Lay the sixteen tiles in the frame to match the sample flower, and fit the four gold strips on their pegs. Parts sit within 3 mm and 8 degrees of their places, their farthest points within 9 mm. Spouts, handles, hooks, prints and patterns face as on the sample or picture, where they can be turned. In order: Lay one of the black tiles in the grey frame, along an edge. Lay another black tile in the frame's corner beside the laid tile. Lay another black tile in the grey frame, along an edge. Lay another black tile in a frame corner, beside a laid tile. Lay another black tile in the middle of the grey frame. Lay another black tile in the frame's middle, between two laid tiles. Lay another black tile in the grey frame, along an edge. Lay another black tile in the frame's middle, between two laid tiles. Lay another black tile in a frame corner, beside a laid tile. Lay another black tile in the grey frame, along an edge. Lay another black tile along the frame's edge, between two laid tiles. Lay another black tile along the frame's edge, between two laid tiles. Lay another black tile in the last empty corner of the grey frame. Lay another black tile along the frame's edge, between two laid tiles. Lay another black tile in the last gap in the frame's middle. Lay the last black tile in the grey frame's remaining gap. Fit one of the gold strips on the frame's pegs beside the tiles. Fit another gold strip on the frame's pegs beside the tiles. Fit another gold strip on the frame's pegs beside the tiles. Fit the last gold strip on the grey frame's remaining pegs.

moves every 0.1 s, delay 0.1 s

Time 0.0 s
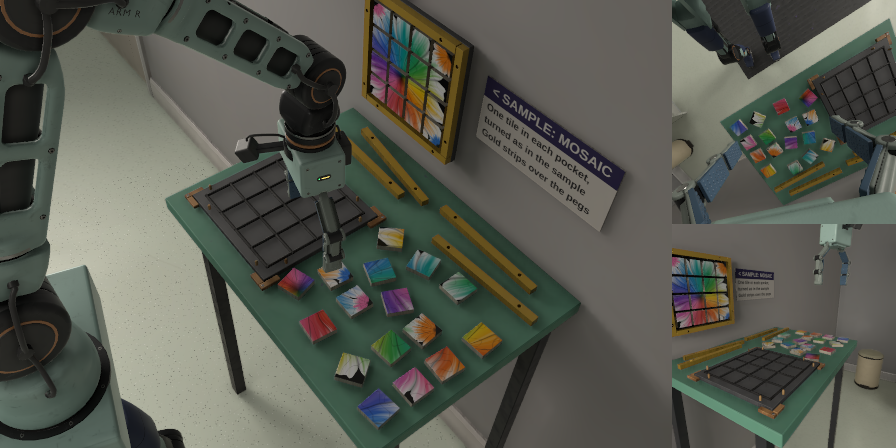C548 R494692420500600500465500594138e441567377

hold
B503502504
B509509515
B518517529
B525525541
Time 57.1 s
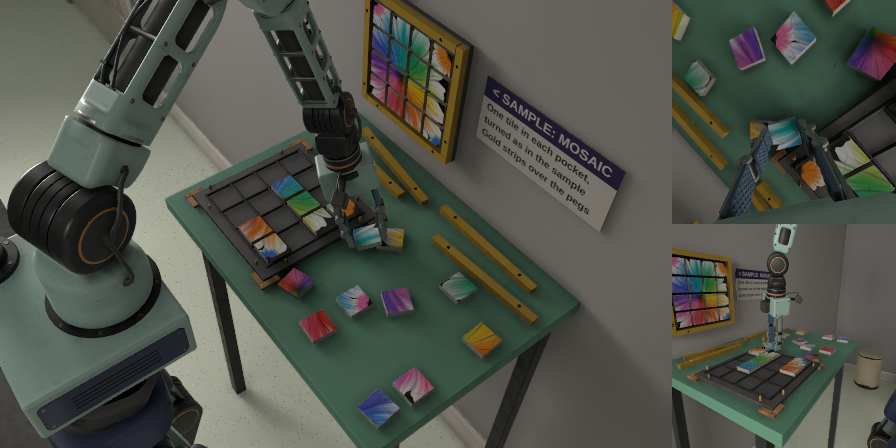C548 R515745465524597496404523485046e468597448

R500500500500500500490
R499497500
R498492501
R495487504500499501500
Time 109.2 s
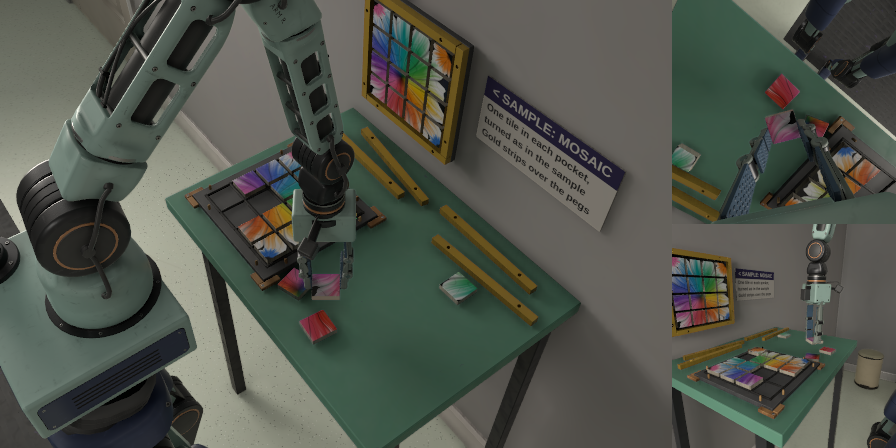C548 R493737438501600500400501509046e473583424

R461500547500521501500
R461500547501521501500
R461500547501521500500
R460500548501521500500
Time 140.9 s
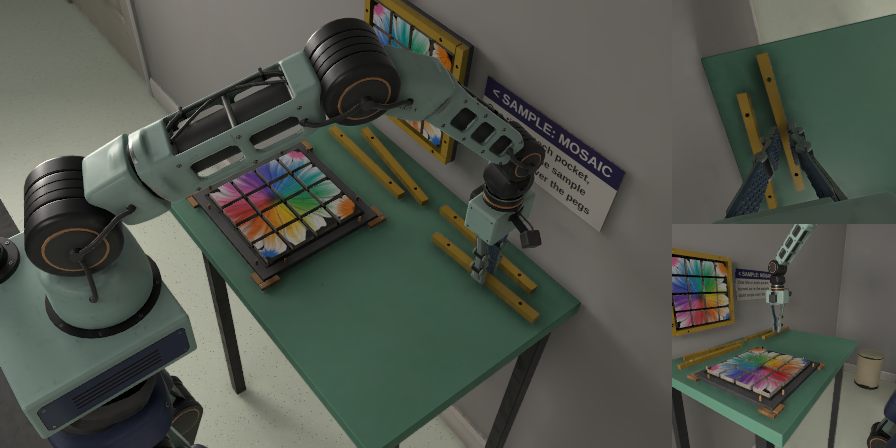C548 R567744443501600500423500437015e504616415

R475483508500516501500
R464487511500524501500
R453492513500531501500
R445495515499535501500
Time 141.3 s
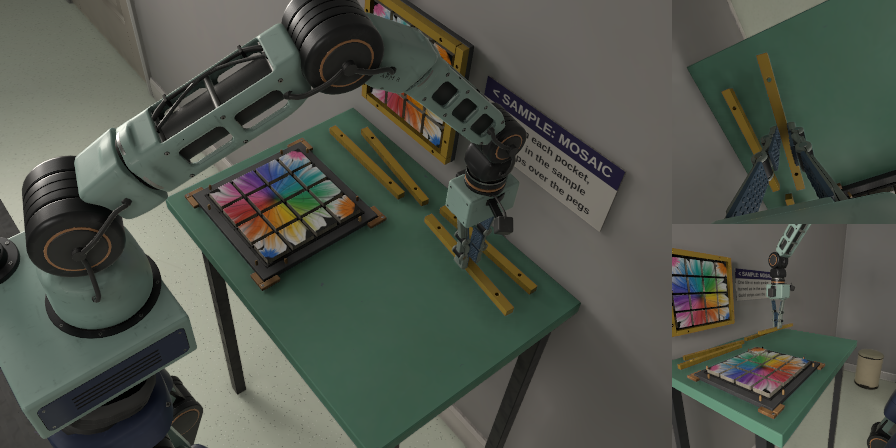C548 R554737447501600500408501462015e496604420

R443498516499537501500
R443500516500538501500
R444500515500538501500
R443500516500538501500
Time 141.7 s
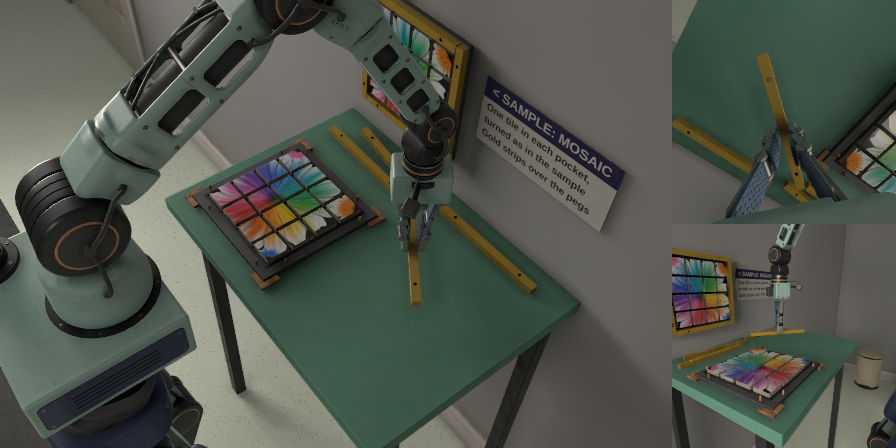C548 R530737454501600500401501517015e482594431

R443500516499537501500
R445501515499537501500
R454502513500531500500e467493523
R463504510500525500500e474497519
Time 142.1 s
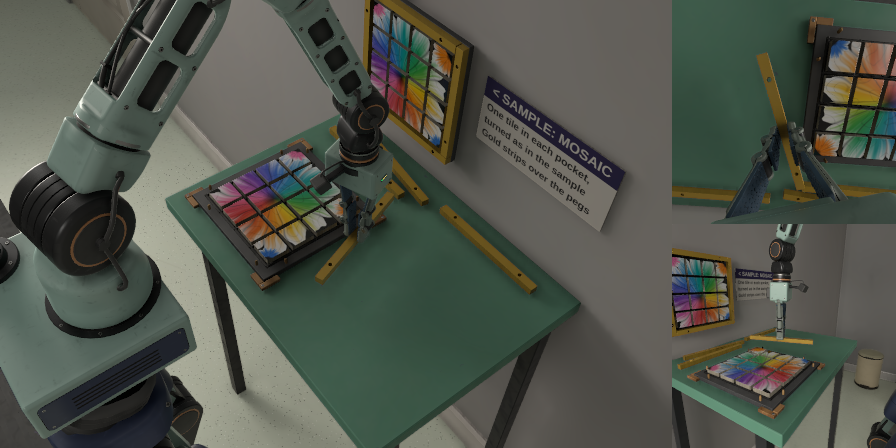C548 R506737461501600500425500566015e466590442

R476505507500516501500
R487506504500509501500
R495504502
R498502501
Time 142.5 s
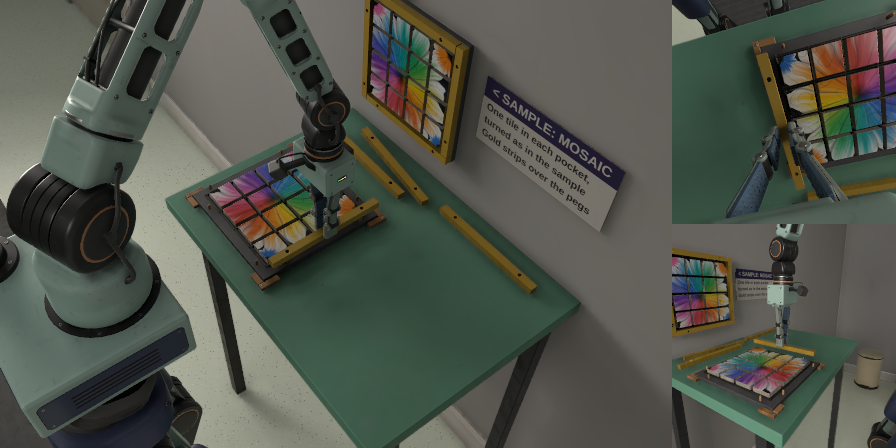C548 R496739464500600500441500581015e462590445

hold
hold
hold
R501503500
R501507500
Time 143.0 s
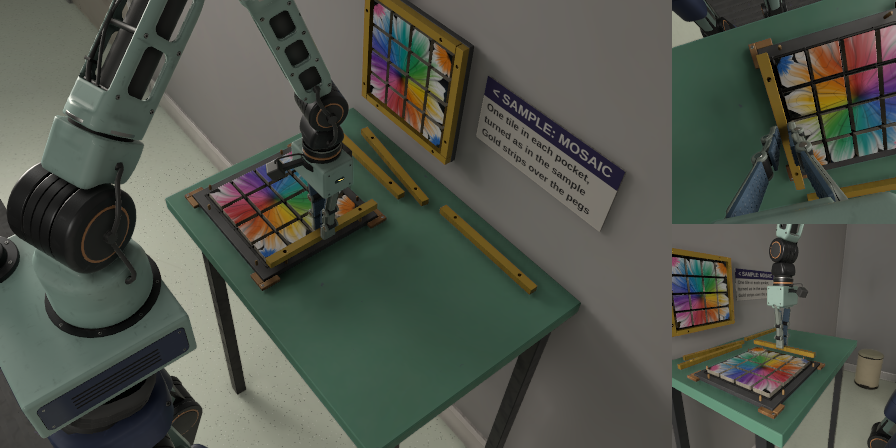C548 R496739464500600500441500580015e463591446

R500509500
R499508500
R499506500
R500505500
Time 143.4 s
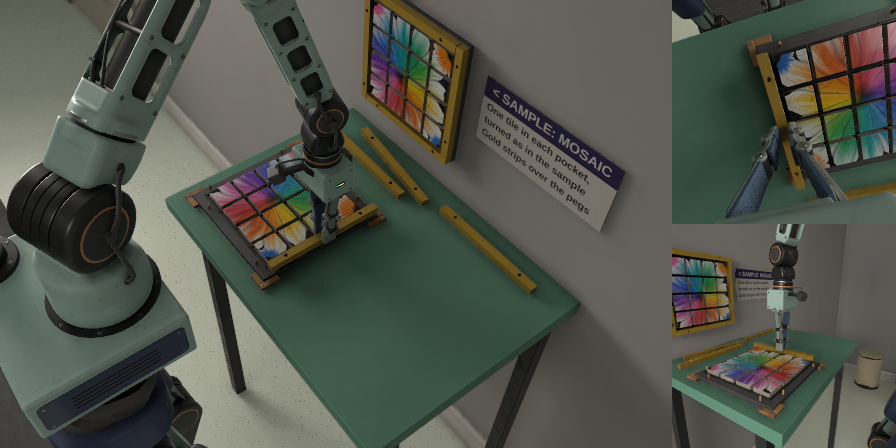C548 R496742464501600500441500580015e465593446

hold
R500502500
hold
hold
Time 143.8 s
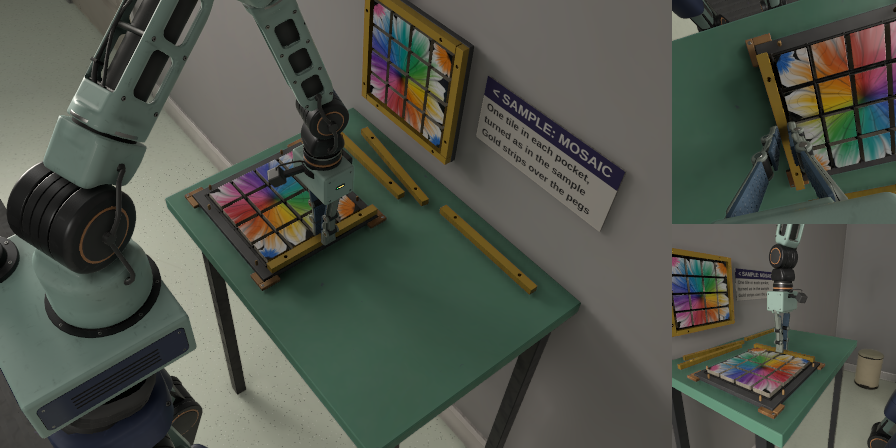C548 R496743464500600500441500580015e465593447

hold
hold
R500500500500500500510
R500500500500500500509
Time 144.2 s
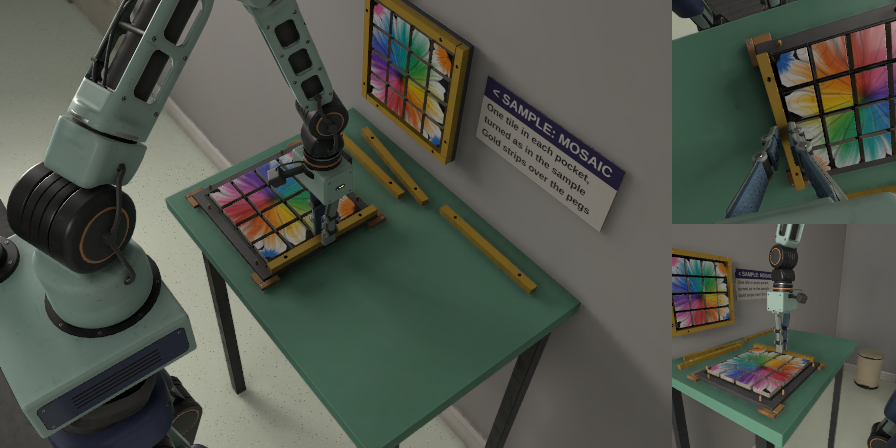C548 R496743464500600500441500580016e465593447

hold
hold
R500497500
R500491499
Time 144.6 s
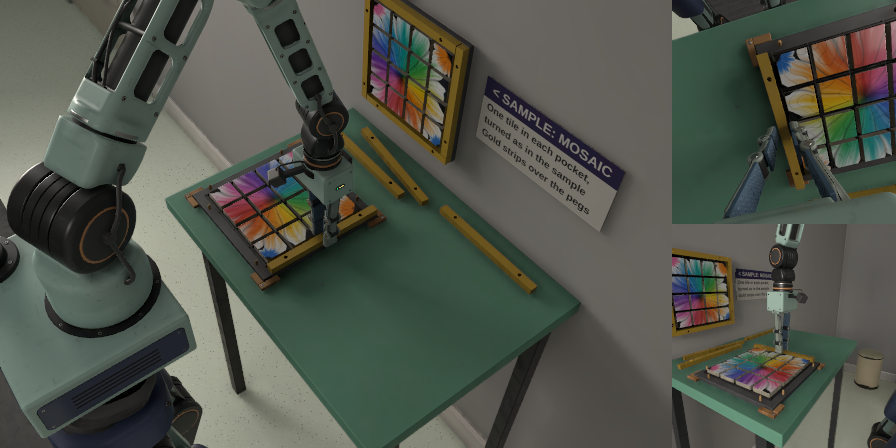C548 R496743464500600500441500580024e465593446

R503490496
R506495491
R507502491
R504508495
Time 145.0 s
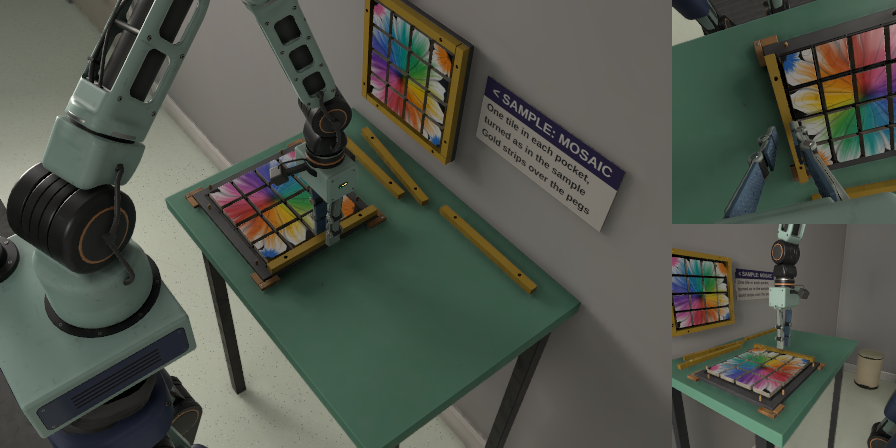C548 R498741461500600500441500580024e466591444

R501509499
R500508500
R501503500
R501499500
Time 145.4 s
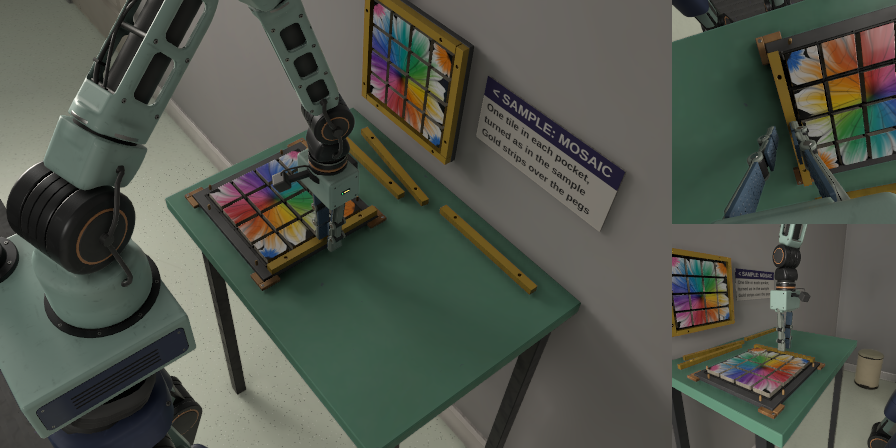C548 R499743461500600501440500580024e467592444

R504493500500498499500
R509486499500495499500
R519485499500488500500
R531490500500481500500
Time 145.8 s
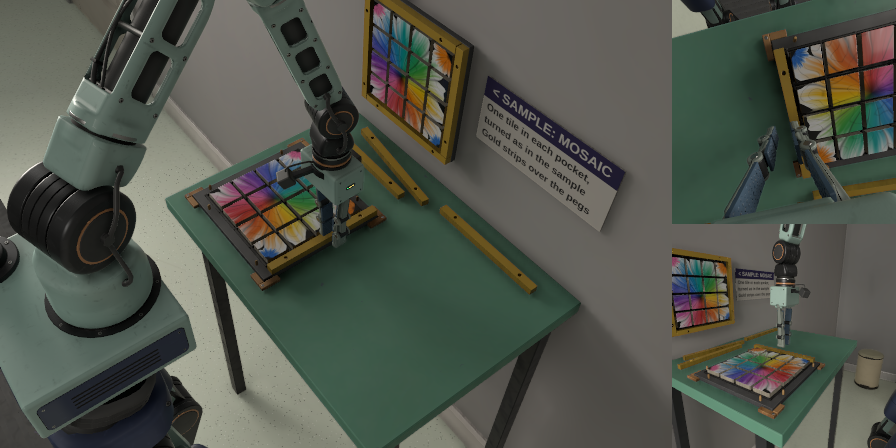C548 R505737460501600501430500572024e467590442

R543495501500474499500
R551498501500468499500
R557499501500465499500
R559500500500464499500
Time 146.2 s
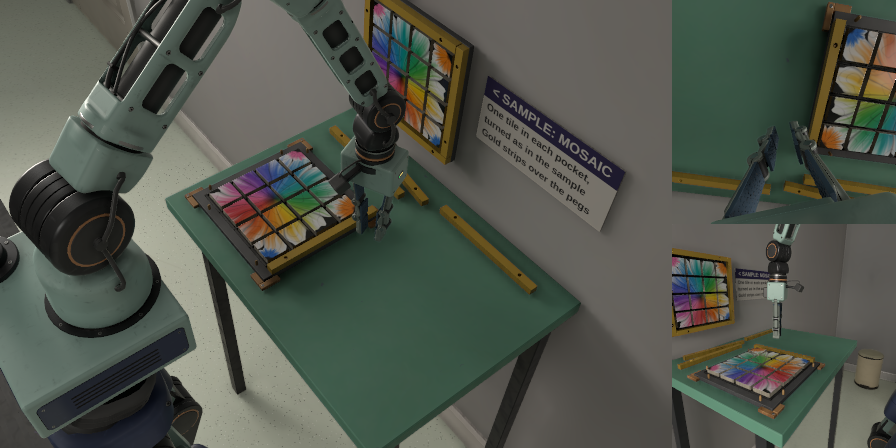C548 R527736460501600500405501531024e479595436

R558500500500464499500
R558500500501463498500e530524485
R558500501501464498500e529527485
R558501501500464498500
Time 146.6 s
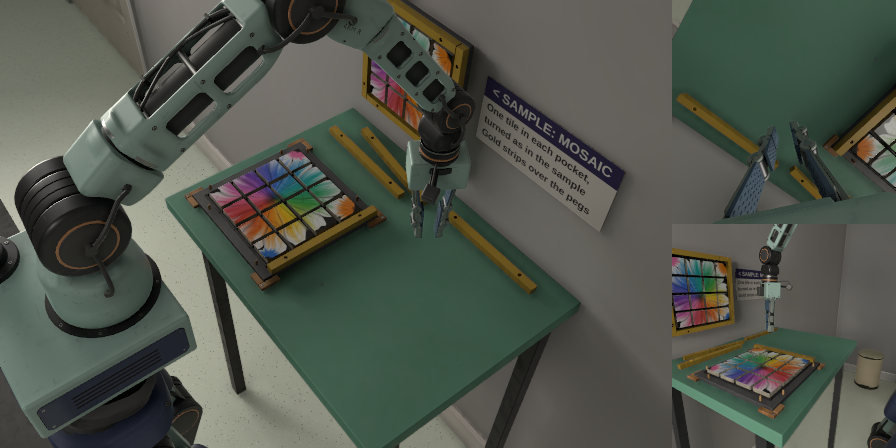C548 R553736460502600501403502477024e493606429

R553503500500467498500
R544506500501473498500
R531508501501481498500
R519511501500488498500
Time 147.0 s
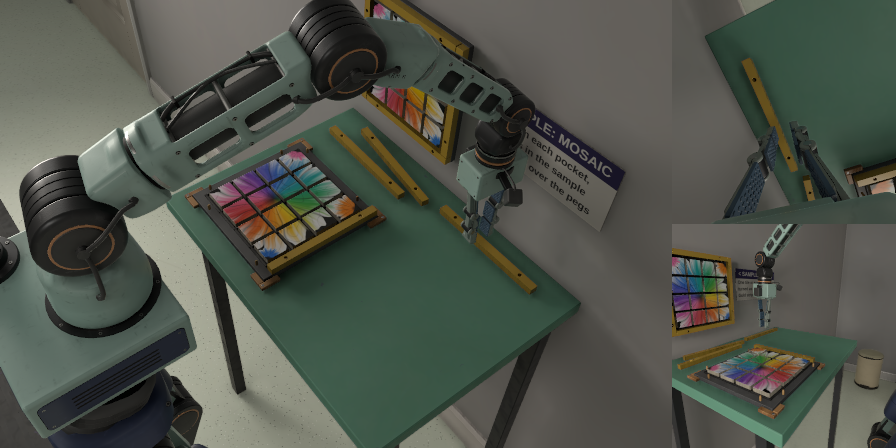C548 R569739460502600502416503446024e503620424

R509510501500494499500
R503505501
hold
hold
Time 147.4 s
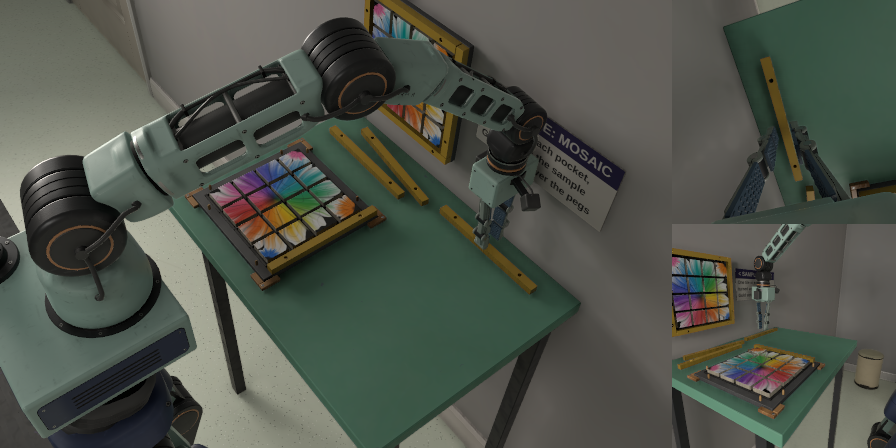C548 R571741460503600502419503441024e504624424

hold
hold
R500507501
R500513501
R500514501
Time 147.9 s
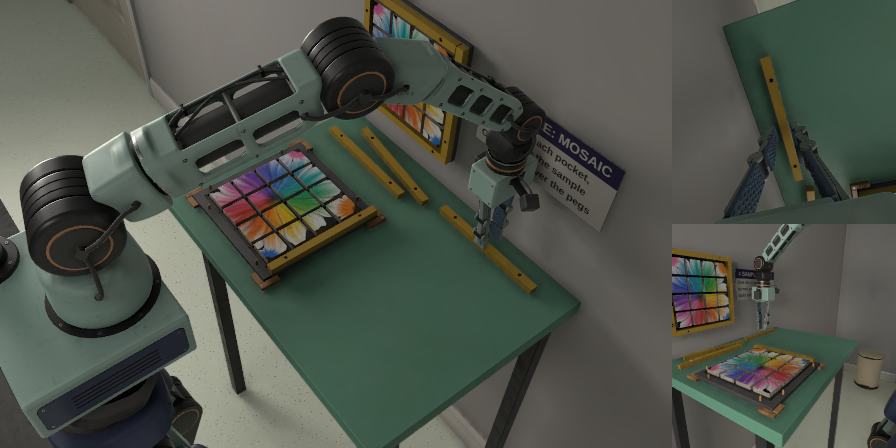C548 R571744460503600502419503441024e505626424

R500509500
R500504500
hold
hold
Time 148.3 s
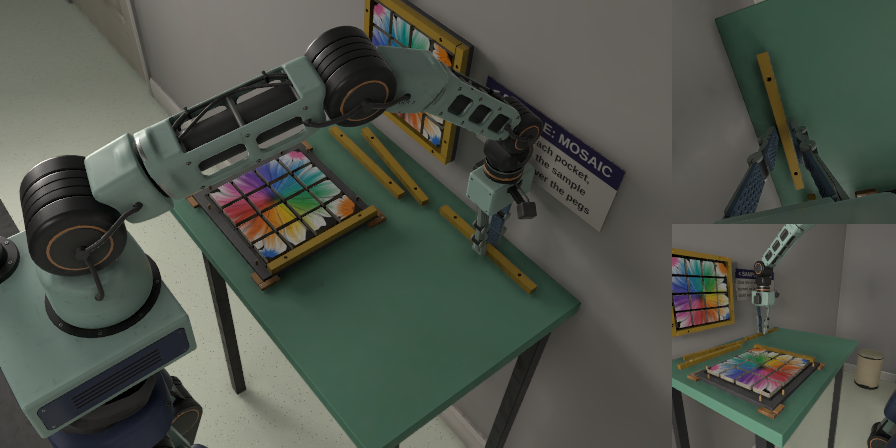C548 R571747460503600502419503441024e505628424

hold
R500500500500501500476
hold
hold
hold
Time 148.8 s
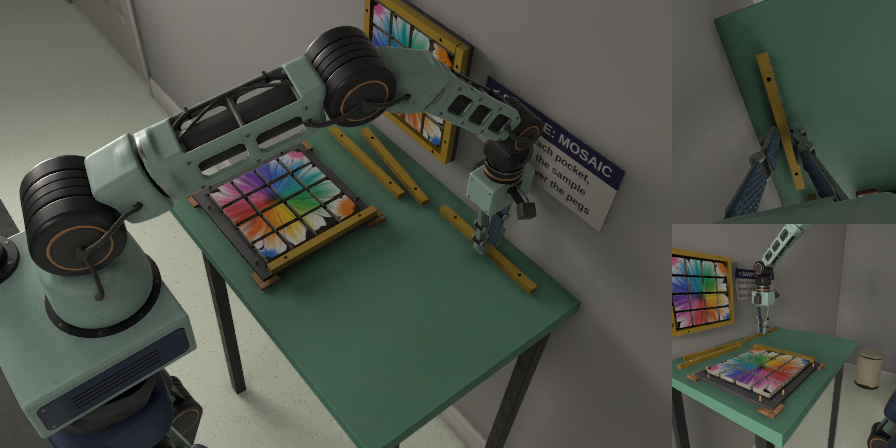C548 R571747460503600502419503442016e505628424

hold
hold
R500497500
R500492500
